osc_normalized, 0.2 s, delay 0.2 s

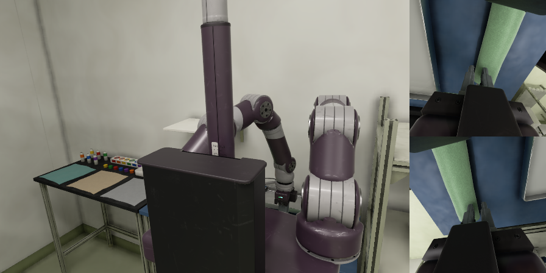R 448 -135 867, 0 0 -100, 100 -1 0, 18. L 448 6 867, 0 0 -100, -100 0 0, 18. Base. Camera -503 -240 1480, 82 51 -27, 51 -86 -6

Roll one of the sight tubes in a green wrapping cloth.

[-0.014, -0.001, 0.025, -0.004, -0.011, 0.000, 0.99, -0.019, 0.001, 0.027, 0.000, 0.000, 0.000, 0.99, 0.000, 0.000, 0.000]
